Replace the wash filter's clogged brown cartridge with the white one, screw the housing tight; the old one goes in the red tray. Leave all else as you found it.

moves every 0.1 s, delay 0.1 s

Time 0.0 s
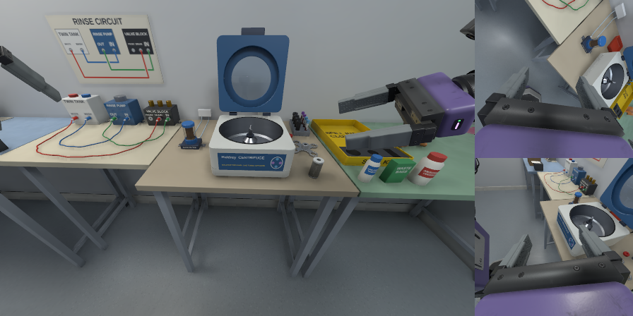C535 R549528319416541536527472592094e631561247 L403524323506586551578464551094e378542248

hold
R500498500 L500498500
R500494500e500494500 L500494500e500494500
R500487500e500487500 L500487500e500487500
R500479500e500479500 L500479500e500479500
R500472500e500473500 L500472499e501473500
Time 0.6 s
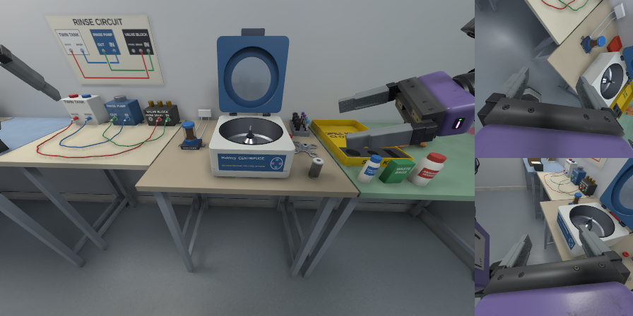C535 R549528319416540536527472592094e631561247 L403523323507586551579464551094e378542248

R500467500e499469501 L500468500e502469500
R500467500e499469501 L500467500e502468500
R500470500e500470500 L500469500e501470500
R500470500e500471500 L500470500e501470500
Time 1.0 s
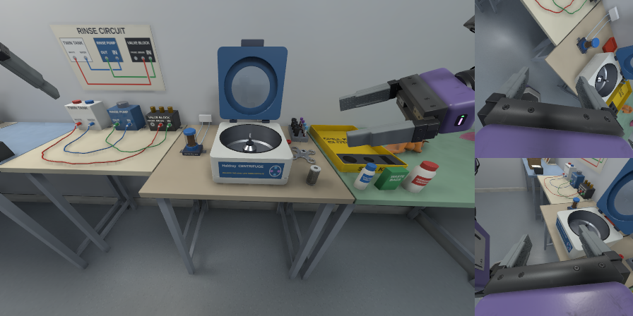C535 R549527319416540536527472592094e630560247 L403522323507586551578464551094e379541248

R500472500e500472499 L500472500e500473500
R500472499e500473500 L500473500e500473500
R500473500e500473500 L500473500e500473500
R500474500e500474500 L500474500e499474500
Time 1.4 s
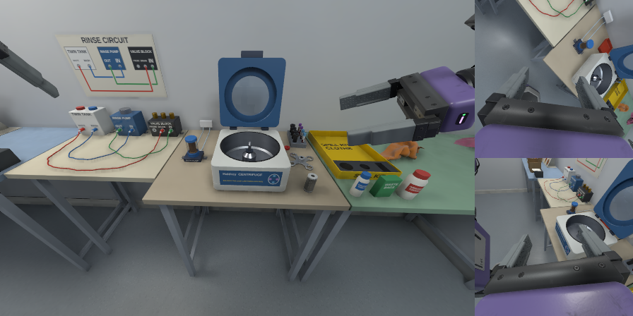C535 R549526319416541536527472592094e630559247 L403522323507586551578464551094e379541248

R500473500e500473500 L500472500e500473500
R500474500e500474500 L500473500e500473500
R500474500e500474500 L500474500e499474500
R500473500e500473500 L500473500e500473500
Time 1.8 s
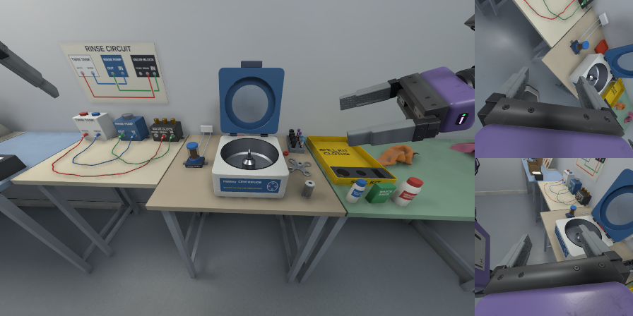C535 R549526319416541536527472592094e630560247 L403522323507586551578464551094e379541248

R500473500e500473500 L500473500e499474500
R500474500e500473499 L500474500e499474500
R500478500e501476499 L500478500e497477499
R500484499e501483499 L500484500e497483499
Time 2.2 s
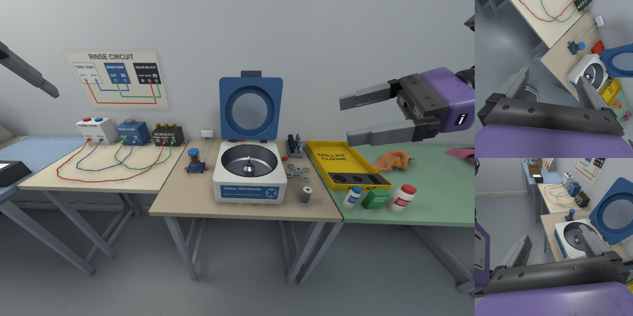C535 R549527319416541536527472592094e630560247 L403522323507586551578464551094e379541248

hold
hold
hold
hold
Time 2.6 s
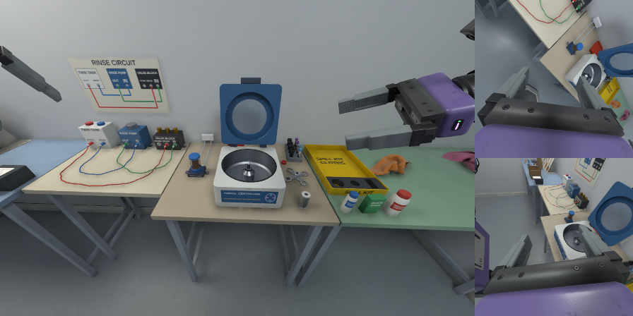C535 R549528319416541537527472592094e631561247 L403524323507586551578464551094e378542248

B501500504
R500499500 B503500514
B507500528
L498500500 B510500542
R497500502 B514501555
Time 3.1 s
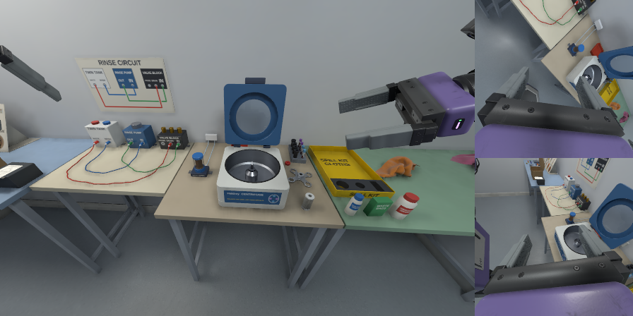C535 R549528319416540537527472592094e630561248 L403523323506586551579464551094e378542248

L497501500 B516501565
R498500501 B518501572
B519501576
B519501580
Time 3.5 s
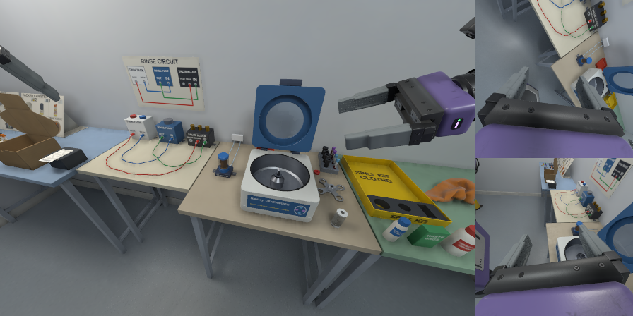C535 R548528319416540536527472592094e631561247 L403524323507586551578464551094e378542247

B519502580
R499499500 B519502577
B518501570
B515501560
